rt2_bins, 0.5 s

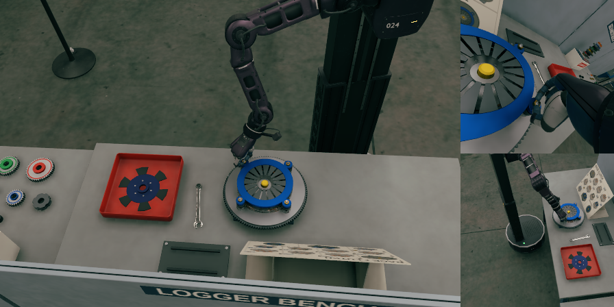R 242 -505 946, 0 0 -100, 49 -87 0, 3, tips 11 29 91, 16 50 92, 6 38 52, -8 36 47, -19 35 43. Base. Camera 1072 -592 2170, -58 3 -81, 16 98 -7

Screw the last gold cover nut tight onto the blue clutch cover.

0 128 128 128 128 128 128 231 122 105 143 123 151 145 128 128 128 128 128 128 128 128 128 128 128 128
